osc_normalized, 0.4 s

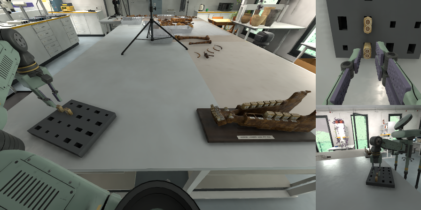R 647 471 102, -1 -1 -100, -94 35 0, 26. Base. Head -1 43. Camera 239 -1 452, 73 -1 -68, -1 -100 0

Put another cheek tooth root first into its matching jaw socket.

[0.010, 0.078, -0.067, 0.002, 0.003, -0.013, 0.56, 0.000, 0.000, 0.000, 0.000, 0.000]
